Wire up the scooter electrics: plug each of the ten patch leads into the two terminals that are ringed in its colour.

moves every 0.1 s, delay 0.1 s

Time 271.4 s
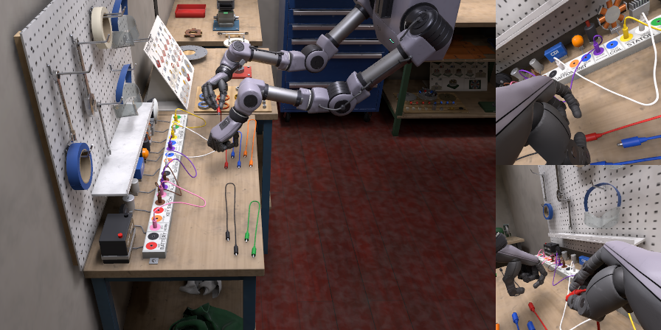C534 R468715662517566427417470454003t515536624i521555625m505554625r488543556l472540551e559694719 L476735613510599505597489524011t515472608i522436610m505456574r489460566l473462559e573695633

hold
hold
hold
hold
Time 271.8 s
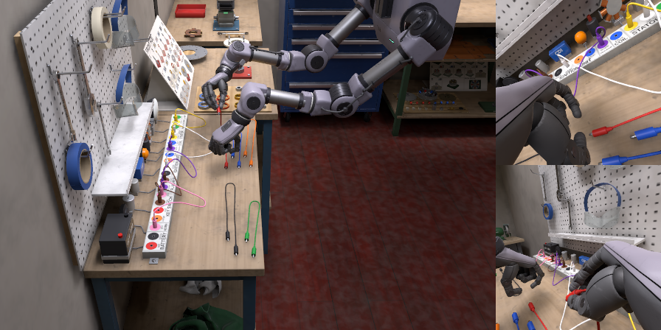C534 R468715662517566427417470454003t515536624i521555625m505554625r488543556l472540551e559694719 L476736611508600500597492523011t515472608i522436610m505456574r489460566l473462559e574696633

hold
hold
R501500499
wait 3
L500511500
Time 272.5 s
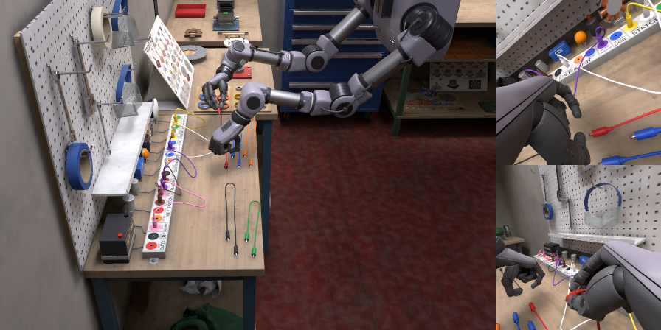C534 R468715662517566427417470454003t515536624i521555625m505554625r488543556l472540551e560694719 L476736611509600500597492523011t515472608i522436610m505456574r489460566l473462559e574696633

L500522500500501500500
L501528501
L500526501
L499521501
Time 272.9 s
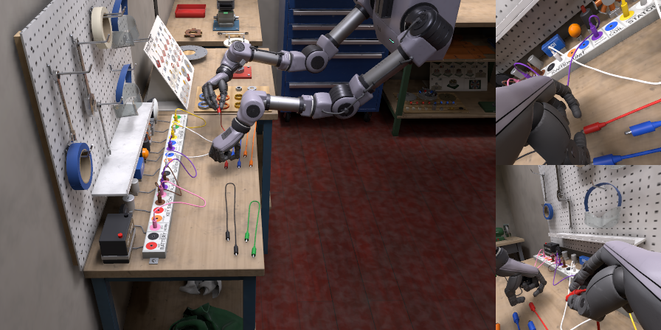C534 R468715662517566427417470454003t515536624i521555625m505554625r488543556l472540551e560694719 L476744612509600500597491522011t515472608i522436610m505456574r489460566l473462559e574696632

L500515500
L500510500
L500507500
hold
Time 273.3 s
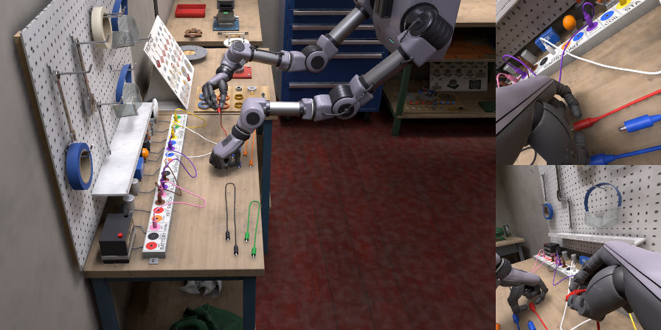C534 R468715662517566427417470454003t515536624i521555625m505554625r488543556l472540551e560694719 L476750612509600500597492522011t515472608i522436610m505456574r489460566l473462559e575697632

Lt501499500
hold
hold
hold
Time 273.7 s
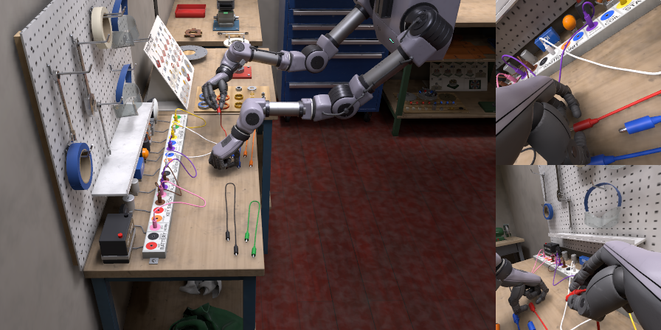C534 R468715662517566427417470454003t515536624i521555625m505554625r488543556l472540551e560694719 L476750612509600500597492522010t515471608i522436610m505456574r489460566l473462559e574696632

hold
Lt500497500i500503500
L501502502t500496500i499505500
Lt500496500
Lt500497500i500505500
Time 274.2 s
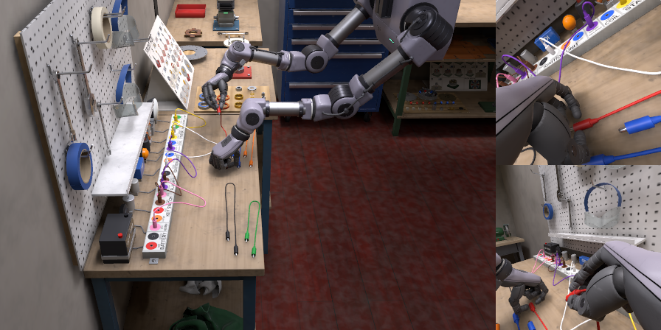C534 R468715662517566427417470454003t515536624i521555625m505554625r488543556l472540551e560694719 L476750612509600500597492522006t515469608i522438609m505456574r489460566l473462559e574696632

Lt500498500i500504500
L501501500t500498500i500504500
Lt500501500i500501500
L501500500t501499499i500502499m500500499r500500499l500500499
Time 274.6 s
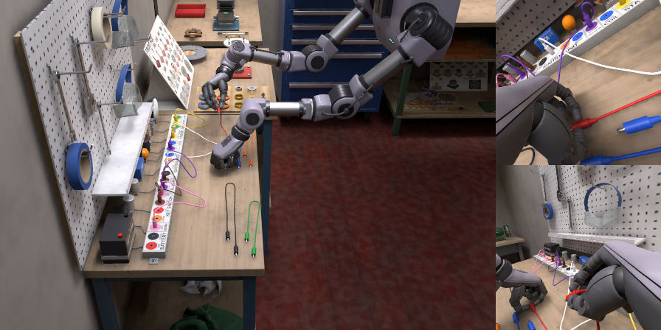C534 R468715662517566427417470454003t515536624i521555625m505554625r488543556l472540551e560694719 L476751612508600500597492522001t515466609i522443609m505456574r489460566l473462559e575697632

L501496500t501496497i500504497m500500497r500500497l500500497
L501491500t501494497i500505497
L499486500t501493498i500506498m500500497r500500497
L499485500m500500497r500500497l500500498
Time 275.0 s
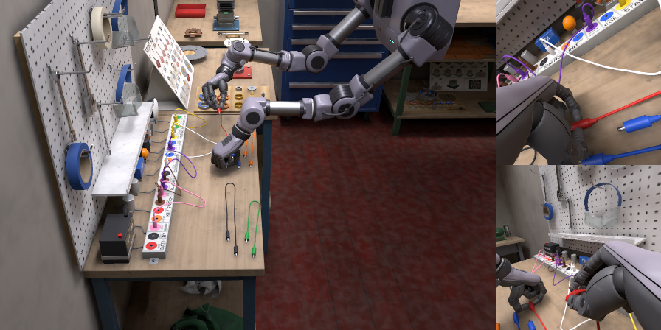C534 R468715662517566427417470454003t515536624i521555625m505554625r488543556l472540551e560694719 L476749612509600500597492522001t516466607i522444608m505456571r489460563l473462557e575697632

L500487500t501494498m500500497l500500498
L500491500i500506497m500500497r500500497l500500498
Lm500500497r500499497l500500498
hold
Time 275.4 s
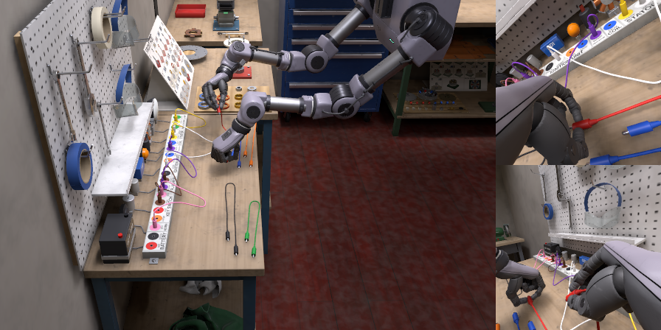C534 R468715662517566427417470454003t515536624i521555625m505554625r488543556l472540551e560694719 L476744612508600500597492522000t515465608i522444609m505456568r489460560l473462555e575697633

Lm500500497r500499498l500499498
hold
R500499502501500500500 L501497499501500499500m500499497r500499498l500499498
R499492510505503499500 L502485498505498499500
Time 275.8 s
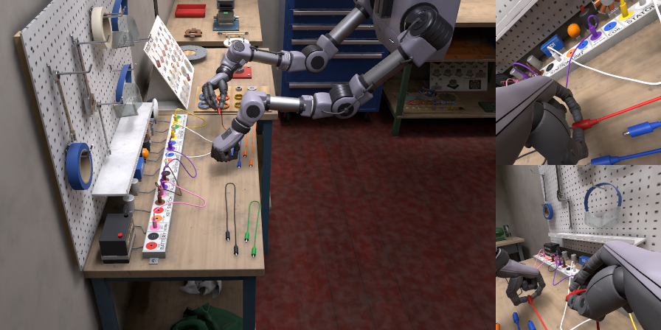C534 R468715662517566427417470454003t515536624i521555625m505554625r488543556l472540551e560694719 L476744612509600500597492522000t515465608i522444609m505456564r488459557l473461552e575696633

R499484519509506497500 L503469496510495498500
R499477527514509496500t502518494 L505454494516492497500r500499499l500499499
R499475532517511495500t502519493i499489496 L506446493520491496500
R498474533517511495500m500492496 L507443491522490495500
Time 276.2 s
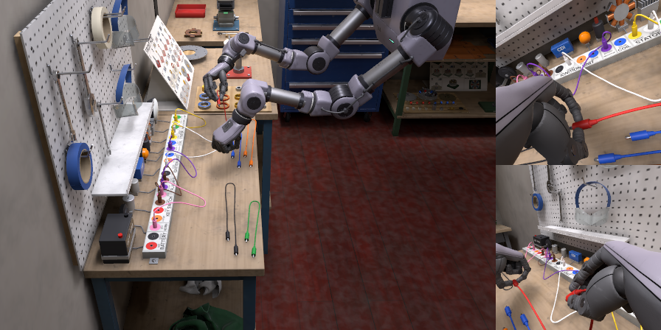C534 R468709671513576436411480458003t515536624i521555625m505554625r488543556l472540551e561695718 L478730611511598517595484528001t515465608i522444609m505455563r488457556l472461551e573695629

R499479528515509495500 L507449492520491495500
R499484522511507496500 L506461495516493496500
R500490514508505498500 L504474497511495497500
R500496507i499488496m500491496 L502487499
